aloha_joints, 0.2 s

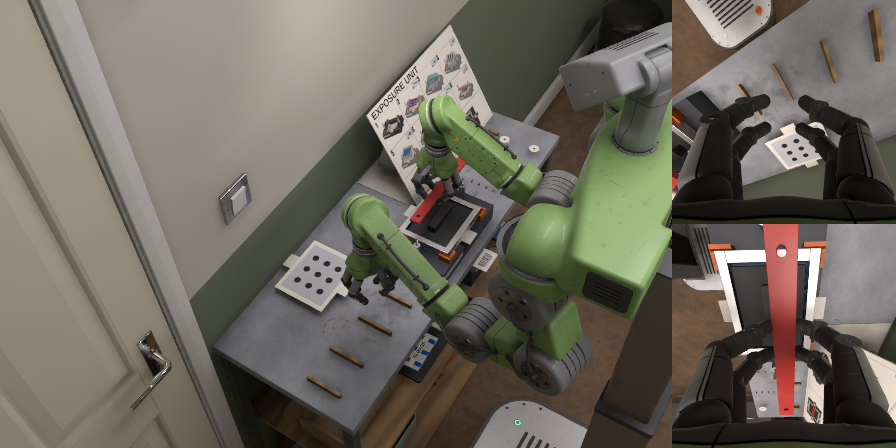R joints -1 -17 69 66 106 163 107, 475 -194 149, 1 0 -100, 100 0 1, 19, tips 18 -17 146, 18 18 146, -18 18 146, -18 -17 146. L joints -10 -21 72 67 106 164 -5, 455 129 150, 0 -1 -100, 50 86 -1, 30, tips 19 23 146, 18 -23 146, -18 -23 147, -18 23 147. Torso joints 788. Base. Camera -134 942 1562, 41 -50 -76, -82 -56 -7
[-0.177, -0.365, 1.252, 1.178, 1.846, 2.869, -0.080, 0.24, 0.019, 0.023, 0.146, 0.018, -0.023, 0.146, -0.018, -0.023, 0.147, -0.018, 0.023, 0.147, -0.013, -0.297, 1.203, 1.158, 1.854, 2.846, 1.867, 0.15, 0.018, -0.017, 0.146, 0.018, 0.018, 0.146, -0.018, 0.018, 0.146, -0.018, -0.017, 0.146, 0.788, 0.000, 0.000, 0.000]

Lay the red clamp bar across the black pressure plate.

[-0.177, -0.363, 1.250, 1.178, 1.847, 2.869, -0.080, 0.24, 0.019, 0.023, 0.146, 0.018, -0.023, 0.146, -0.018, -0.023, 0.146, -0.018, 0.022, 0.147, -0.087, -0.342, 1.203, 1.204, 1.831, 2.877, 1.914, 0.04, 0.018, 0.009, 0.133, 0.018, -0.020, 0.125, -0.018, -0.020, 0.125, -0.018, 0.020, 0.124, 0.788, 0.000, 0.000, 0.000]
